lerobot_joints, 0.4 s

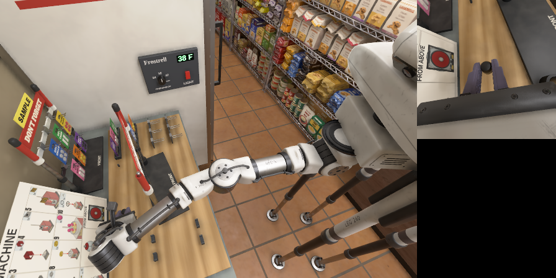R joints -10 92 -100 34 56 -101 104, 938 170 975, 29 -66 -69, -90 -43 3, 20. Torso joints 667. Base. Camera 608 378 1683, 5 -62 -78, -100 -7 -1
{"j1.pos": -9.8, "j2.pos": 91.6, "j3.pos": -100.2, "j4.pos": 34.2, "j5.pos": 55.6, "j6.pos": -101.1, "j7.pos": 104.5, "grip.pos": 18, "t1.pos": 667.2, "forward.pos": 0.0, "left.pos": 0.0, "turn_left.pos": 0.0}

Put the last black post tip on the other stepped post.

{"j1.pos": -10.0, "j2.pos": 99.5, "j3.pos": -104.6, "j4.pos": 37.8, "j5.pos": 58.3, "j6.pos": -103.0, "j7.pos": 87.6, "grip.pos": 0, "t1.pos": 667.7, "forward.pos": 0.1, "left.pos": 0.0, "turn_left.pos": 0.0}
